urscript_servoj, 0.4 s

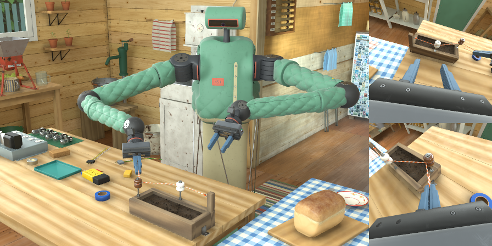R joints 63 60 -69 104 -134 46 39, 913 -352 120, 76 20 -62, 26 -97 0, 1. L joints 86 35 -91 107 -143 48 61, 883 -47 212, 72 -45 -53, -53 -85 0, 50. Torso joints 637. Camera 2538 -35 806, -95 -8 -29, -8 100 0
servoj([1.1015, 1.0387, -1.2034, 1.8119, -2.3343, 0.8065, 0.6780]) # right
rq_move(252) # right
servoj([1.4985, 0.6032, -1.5924, 1.8664, -2.4931, 0.8374, 1.0653]) # left
rq_move(139) # left
set_torso([0.637])

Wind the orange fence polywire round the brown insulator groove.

servoj([1.1668, 1.0610, -1.2592, 1.6426, -1.8998, 0.6322, 0.1611]) # right
rq_move(255) # right
